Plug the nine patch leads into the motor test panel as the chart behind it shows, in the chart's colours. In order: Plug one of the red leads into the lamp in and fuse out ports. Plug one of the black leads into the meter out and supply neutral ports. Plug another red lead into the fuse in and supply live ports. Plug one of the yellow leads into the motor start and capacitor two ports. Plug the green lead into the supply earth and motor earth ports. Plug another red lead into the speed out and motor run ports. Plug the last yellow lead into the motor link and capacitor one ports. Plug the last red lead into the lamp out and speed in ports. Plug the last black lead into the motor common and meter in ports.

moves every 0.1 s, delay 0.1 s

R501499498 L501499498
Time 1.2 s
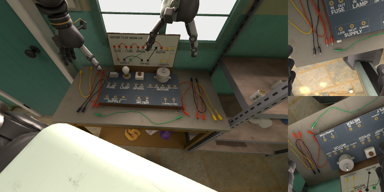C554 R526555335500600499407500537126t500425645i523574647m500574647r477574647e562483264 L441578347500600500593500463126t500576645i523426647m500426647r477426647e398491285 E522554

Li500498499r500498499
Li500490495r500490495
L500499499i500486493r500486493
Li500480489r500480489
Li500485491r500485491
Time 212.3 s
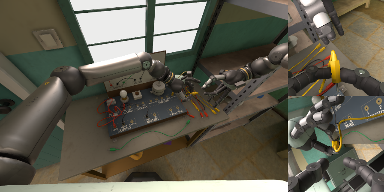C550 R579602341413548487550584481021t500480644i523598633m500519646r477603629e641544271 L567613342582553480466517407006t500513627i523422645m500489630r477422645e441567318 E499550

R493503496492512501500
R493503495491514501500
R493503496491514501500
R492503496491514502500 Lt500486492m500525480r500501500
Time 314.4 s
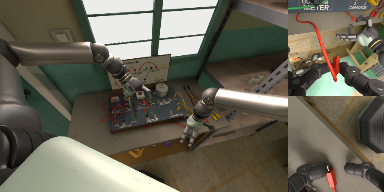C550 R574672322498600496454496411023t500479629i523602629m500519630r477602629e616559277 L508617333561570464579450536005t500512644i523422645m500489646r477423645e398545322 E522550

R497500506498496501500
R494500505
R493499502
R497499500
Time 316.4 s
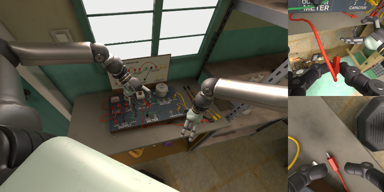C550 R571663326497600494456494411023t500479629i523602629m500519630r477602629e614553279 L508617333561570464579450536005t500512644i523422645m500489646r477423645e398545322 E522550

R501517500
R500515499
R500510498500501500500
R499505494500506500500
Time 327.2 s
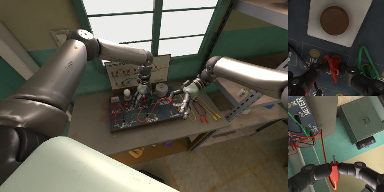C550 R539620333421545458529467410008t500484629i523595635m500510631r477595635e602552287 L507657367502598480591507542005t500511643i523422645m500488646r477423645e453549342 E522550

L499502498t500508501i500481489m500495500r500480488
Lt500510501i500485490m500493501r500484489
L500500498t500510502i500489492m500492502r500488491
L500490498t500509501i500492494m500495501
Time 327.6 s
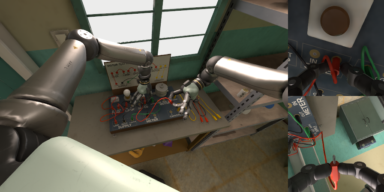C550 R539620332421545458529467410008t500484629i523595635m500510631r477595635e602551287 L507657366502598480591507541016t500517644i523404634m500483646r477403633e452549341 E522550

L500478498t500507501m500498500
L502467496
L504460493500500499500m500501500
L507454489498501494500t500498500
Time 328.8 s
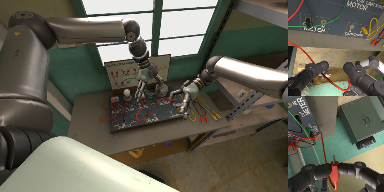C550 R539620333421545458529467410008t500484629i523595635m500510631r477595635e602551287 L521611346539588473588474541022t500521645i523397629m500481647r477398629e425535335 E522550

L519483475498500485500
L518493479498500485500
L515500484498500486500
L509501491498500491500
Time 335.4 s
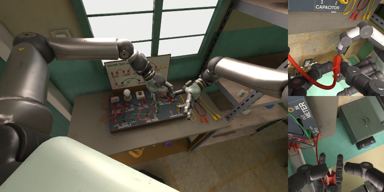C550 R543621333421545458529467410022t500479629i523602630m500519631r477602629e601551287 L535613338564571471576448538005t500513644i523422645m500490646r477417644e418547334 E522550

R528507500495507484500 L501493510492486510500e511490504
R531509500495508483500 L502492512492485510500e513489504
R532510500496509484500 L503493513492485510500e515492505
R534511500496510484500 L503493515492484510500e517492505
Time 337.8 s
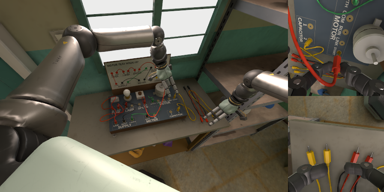C550 R620660336494600498408493461022t500479629i523601630m500519631r477602629e623554270 L539628372529596498462514591005t500513644i523422645m500490646r477417644e452546341 E522550

R501512499 L499517501498481505500
R500503500 L500515501499482504500
L500514500499481504500
L500514499499481504500
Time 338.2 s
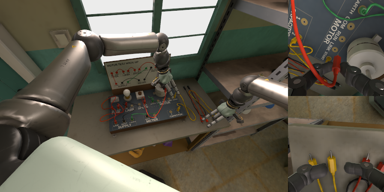C550 R621666336496600499407496464022t500479629i523601630m500519631r477602629e622557271 L540635373523597502437513576005t500513644i523422645m500490646r477417644e457550341 E522550

L500513499500481504500
L500513499500481503500
L500511499501481503500
L499511500501482503500
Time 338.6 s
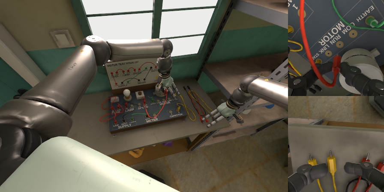C550 R621666336496600499407496464022t500479629i523601630m500519631r477602629e622557271 L540642374515599508415509551005t500513644i523422645m500490646r477417644e463555341 E522550

L499515499500489502500
L499518499
L499513499
hold
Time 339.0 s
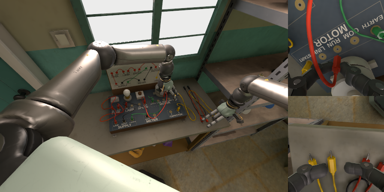C550 R621666336496600499407496464022t500479629i523601630m500519631r477602629e622557271 L540648374511599510408506539005t500513644i523422645m500490646r477417644e465558340 E522550

hold
hold
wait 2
R499498500
L498499499
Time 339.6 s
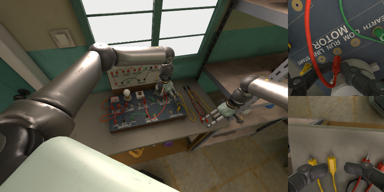C550 R621666336496600499407496464022t500479629i523601630m500519631r477602629e622557271 L540650374511599510408506540005t500513644i523422645m500490646r477417644e466559340 E522550

hold
hold
hold
R499504493 L500502498502500499500
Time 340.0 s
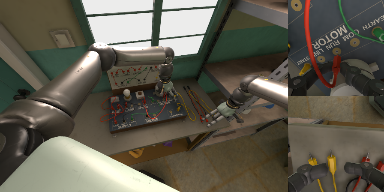C550 R621665337496600499407496464022t500479629i523601630m500519631r477602629e622557271 L539650374511599510408506540005t500513644i523422645m500490646r477417644e465559340 E522550

R500510488 L501505497504500497500
R500512490
R499511496
R499509499
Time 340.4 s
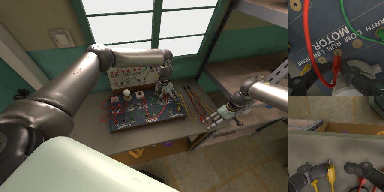C550 R621669334496600499407496464022t500479629i523601630m500519631r477602629e624559269 L540651374514598513409507540005t500513644i523422645m500490646r477417644e463560341 E522550

R498507499500501500500
R495503498500506500500
R490499497501511500500 L499499499501500500500
R488498497501514500500
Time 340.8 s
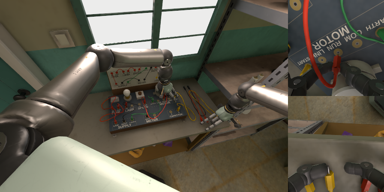C550 R621672333496600499405496468022t500479629i523601630m500519631r477602629e623561269 L540651374514598513409507540005t500513644i523422645m500490646r477417644e463560340 E522550

R488499497500515500500
R488500498500514500500
R489499499500512500500
R496499501
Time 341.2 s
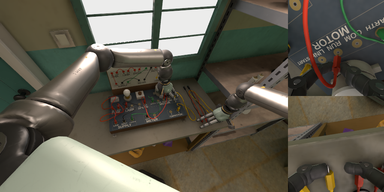C550 R615672333496600500401496490022t500479629i523601630m500519631r477602629e625563268 L540651374514598514409507540005t500513644i523422645m500490646r477417644e463560341 E522550

R502499504500500502500
R506500505500497503500
R506500505500496502500
R503499507
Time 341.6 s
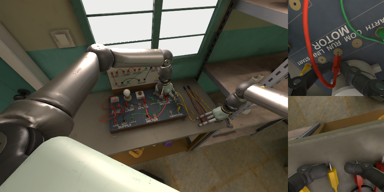C550 R617673335493600500401493491022t500479629i523601630m500519631r477602629e623564269 L540651374514598514409507540005t500513644i523422645m500490646r477417644e463560341 E522550

R500499508
R498499504
hold
R499499499500500500500
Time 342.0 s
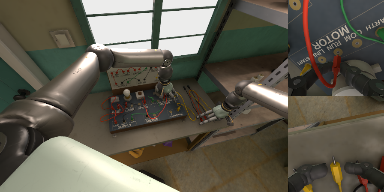C550 R617673337493600500401493489022t500479629i523601630m500519631r477602629e621564271 L540651374514598514409507540005t500513644i523422645m500490646r477417644e463560340 E522550

hold
hold
R499499500500504504500 L499502499
R500499501499507507500 L499506498
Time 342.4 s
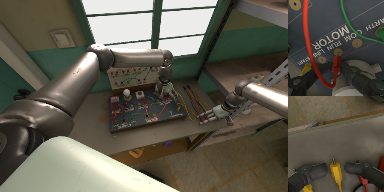C550 R617673338493600500401493489022t500479629i523601630m500519631r477602629e621564271 L540651374514598514409507540005t500513644i523422645m500490646r477417644e463560341 E522550

R500500501499505505500 L499507498
Rt500502500m500498500 L499506500
R499500499t500505500m500495500 L499507500
Rm500495500 L499509499
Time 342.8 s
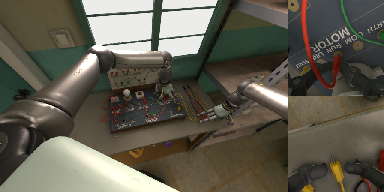C550 R617673338486599499401486496020t500480629i523601630m500518631r477602629e620566272 L540654374514598514409507540005t500513644i523422645m500490646r477417644e463562341 E522550

Rt500504500m500495500 L498511498
Rt500503500m500495500 L498510499
Rt500503500m500495500 L498513498
Rt500503500m500495500 L498515498
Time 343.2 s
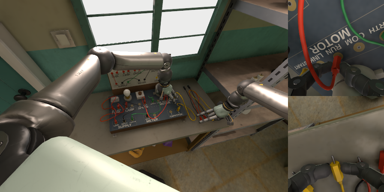C550 R617673339486599499401486496011t500484629i523601630m500513631r477602629e620566273 L541655374514598515409507540005t500512644i523422645m500489646r477417644e464563341 E522550

Rt500500499i500501499m500498499
Rt500501498i500499500m500496497r500498502
Rt500502498i500496503m500495497r500495504
Ri500496504m500496498r500494505
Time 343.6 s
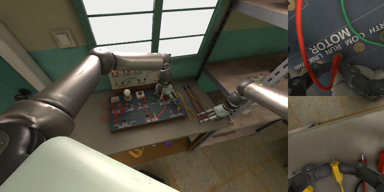C550 R617673339486599499401486496008t500485629i523600631m500511631r477602629e620566274 L541655375514598515409507540005t500511643i523422645m500489646r477417644e464563341 E522550

Rm500497499r500494505
Rr500495504
Rr500495504
Ri500499501r500495503
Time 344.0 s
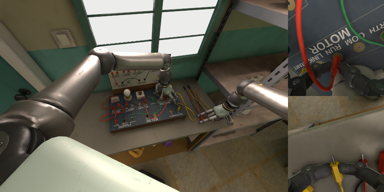C550 R617673339486599499401486496008t500485629i523596635m500511631r477595635e620566274 L541655375514598515409507540005t500511643i523422645m500489646r477417644e464563341 E522550

R500497500
R500494500
R499492500i500500499
R499490500
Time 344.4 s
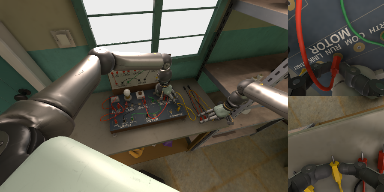C550 R617672339486599499401486496008t500485628i523595636m500511631r477590638e620566273 L541655375514598515409507540005t500511643i523422645m500489646r477417644e464563341 E522550

R500489500
R500490500
R500494500
hold
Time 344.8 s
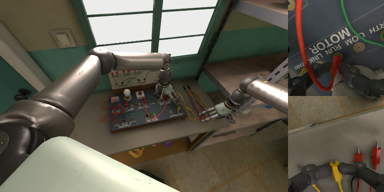C550 R617667339486599499401486496008t500485628i523591638m500511631r477590638e622563272 L541655375514598515409507540005t500511643i523422645m500489646r477417644e464563341 E522550

R499499500
hold
hold
L497510497
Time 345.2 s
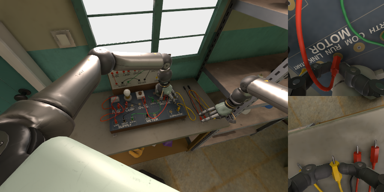C550 R617667339486599499401486496007t500485628i523591639m500511631r477590638e622563272 L541655375514598515409507540005t500511643i523422645m500489646r477417644e464563341 E522550

L497507497
L497508497
L496510497e504502500
L496513497
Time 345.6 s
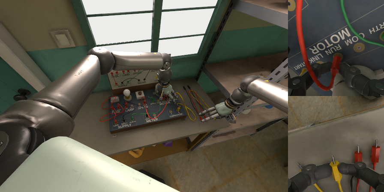C550 R617667338486599499401486496007t500485628i523591639m500511631r477590638e622563271 L540655374514598515409507540005t500511643i523422645m500489646r477417644e463563341 E522550

L496514497
L496515497
hold
hold
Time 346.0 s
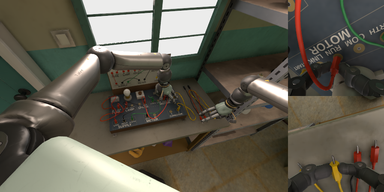C550 R617667339486599499401486496007t500485628i523591639m500511631r477590638e622563272 L540655375515598515409508540005t500511643i523422645m500488646r477417644e464562341 E522550

hold
L497507497t500481491m500532482r500495497
L497502497t500493498m500512496r500498499
L498501498t500500499m500501500r500500501
Lt500500499m500501500
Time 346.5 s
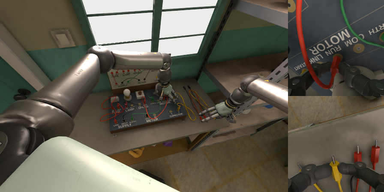C550 R617667338486599499401486496007t500485628i523591639m500511631r477590638e622562271 L540655374514598514409507540006t500512643i523422645m500488646r477416643e463561341 E522550

L499501497500495500500t500501500m500500499r500501500
L499499497501490499500
L500498497502488499500t500504501i500494497m500497500r500494497
L500498497502489500500t500505500m500494500
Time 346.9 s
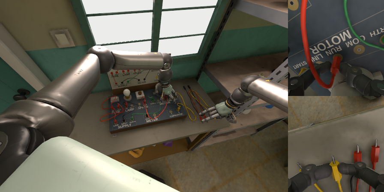C550 R617667338486599499401486496007t500485628i523591639m500511631r477590638e622562271 L540655373513598516406508533010t500514643i523422645m500486646r477418644e463562340 E522550

L500498498502493500500t500506500
L500498499t500504500i500495498m500497500r500498499
Rt500501500m500496498 Lt500502500i500491495r500494496
Lt500501501i500481487m500501500r500486488
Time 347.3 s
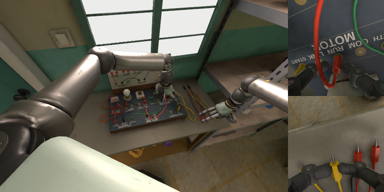C550 R617667338486599499401486496007t500485628i523591639m500511631r477590638e622562271 L540654373512597520403507523020t500519644i523416642m500481646r477412641e463562340 E522550

Lt500498501m500504500r500487489
hold
Lt500497501m500504500
Lt500496500m500505500
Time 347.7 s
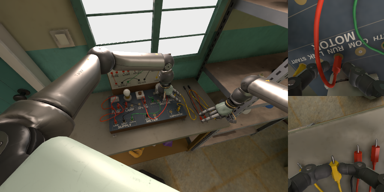C550 R617667338486599499401486496007t500485629i523591639m500510631r477590638e622562271 L540654373512597520403507523017t500518644i523399631m500484646r477399630e464562340 E522550

Lt500496500
Lt500495500m500505500
Lt500501500m500505500
Lt500494498i500499499m500509497r500501501
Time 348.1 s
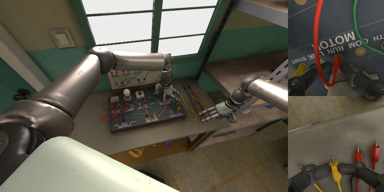C550 R617667338486599499401486496007t500485629i523591639m500510631r477590638e622562271 L540654373512597520403507523010t500515645i523398630m500488647r477398629e464562340 E522550

Lt500483492i500502502m500525487r500502502
Lt500473486i500505504m500537475r500505504
Lt500471484i500508506m500539472r500506505
Li500507506r500506505
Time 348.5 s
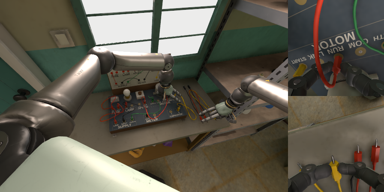C550 R617667338486599499401486496007t500485629i523591639m500510630r477590638e622562271 L540654373512597520403507523006t500514644i523402633m500490646r477401631e464562340 E522550

Lt500473485i500507505r500506505
Li500507504r500507505
Li500507504r500507504
Li500507504r500507504
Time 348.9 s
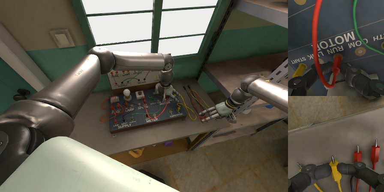C550 R617667338486599499401486496007t500485629i523591639m500510630r477590638e622562271 L540654373512597520403507523005t500513644i523410639m500490646r477407637e464562340 E522550

Li500507504r500507504
L499502499i500507504r500507504
L499504499
L499506499r500506503
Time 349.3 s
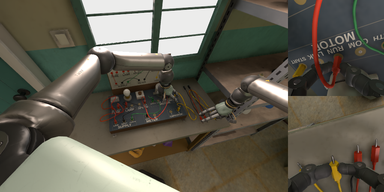C550 R617667338486599499401486496007t500485629i523591639m500510631r477590638e622562271 L540654373512597520403507523005t500513644i523418643m500490646r477415641e464562340 E522550

L499509499
L499511499
R500500500 L499513498
Lm500539473r500502501
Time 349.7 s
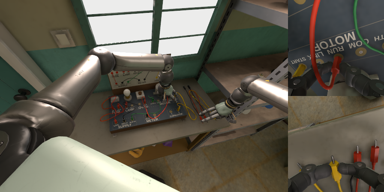C550 R617667339486599499401486496007t500485629i523591639m500510631r477590638e622563272 L541655374512597520403507523005t500512644i523421645m500490646r477421644e464563341 E522550

hold
hold
L499504498
L499497498
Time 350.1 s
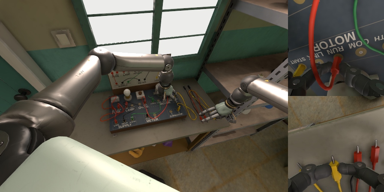C550 R617667339486599499401486496007t500485629i523591639m500510630r477590638e622563272 L541655374512597520403507523005t500512643i523421645m500489646r477422645e464563341 E522550

L499494499
L499491498
L499487498
L499486498
